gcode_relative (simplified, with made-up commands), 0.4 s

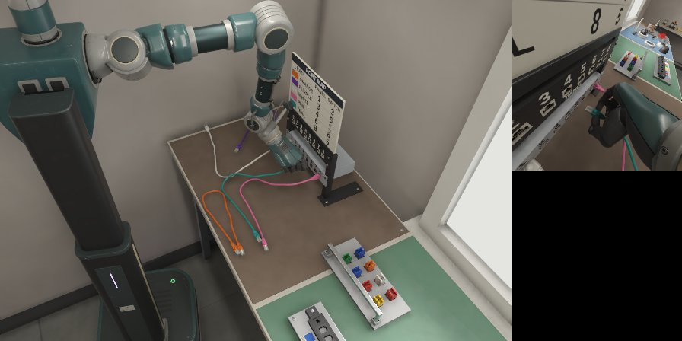R 95 -609 900, 17 -29 -94, -88 -48 -1, 2, tips 18 35 106, 18 59 108, 7 45 62, -10 44 56, -22 42 51. Base. Camera -835 -306 1908, 67 -12 -73, -18 -98 0

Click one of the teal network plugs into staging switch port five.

G91 G1 X1.6 Y-2.7 Z-2.2 A0.0 B0.0 C0.0 S0.0
M100 (thumb) -1.9 -9.1 6.9
M100 (index) -2.3 7.5 6.9
M100 (middle) 0.0 0.9 0.3
